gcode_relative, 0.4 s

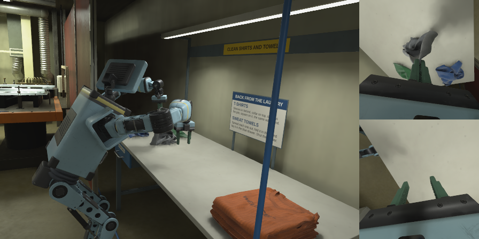R 469 -345 993, 1 0 -100, 98 -17 1, 55. L 581 205 1079, 17 5 -98, -76 65 -10, 3. Base. Camera -255 -1517 1404, 50 84 -20, 87 -50 6

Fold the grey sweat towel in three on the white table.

T2 G91 G1 X-37.2 Y-27.7 Z28.7 A-1.8 B-0.4 C4.3 S2.5
